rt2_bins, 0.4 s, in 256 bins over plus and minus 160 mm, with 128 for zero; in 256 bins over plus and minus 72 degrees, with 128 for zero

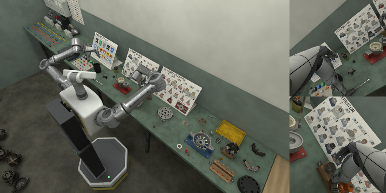R 628 7 123, 5 -11 -99, 90 43 0, 56, tips 13 15 134, 26 87 135, 7 87 135, -11 44 71. L 432 458 305, 0 0 -100, -100 0 0, 104, tips 9 10 133, 25 -112 135, 6 -113 135, -11 -113 131. Base. Camera -192 -774 1254, 49 44 -76, 68 -73 2

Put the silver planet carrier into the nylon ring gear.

0 130 128 122 128 128 128 117 128 128 128 128 128 128 128 128 128 128 128 128 128 128 128 128 128 128 0 128 128 128 128 128 128 128 128 128 128 128 128 128 128 128
